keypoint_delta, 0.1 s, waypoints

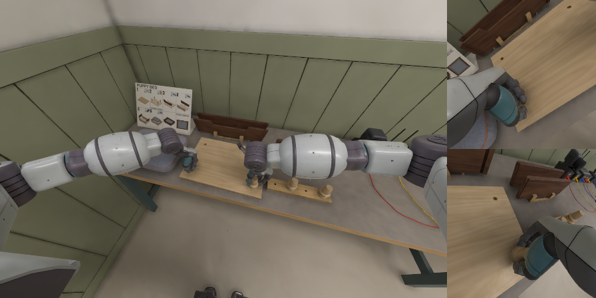R 151 655 380, -26 96 -11, 88 28 38, 37, tips 23 32 152, 34 89 154, 8 89 154. L -184 665 464, -10 95 -28, -31 -30 -90, 9, tips 23 -47 150, 33 -76 153, 9 -76 152. Base. Head 5 47. Camera 1530, 0 74 68, 100 0 0

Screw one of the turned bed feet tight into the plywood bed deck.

R500501499509504508485496495t501532489i498479495m500480494 L501500500501503508496497492t500496498i499503499m500502499 B500500500 E503500
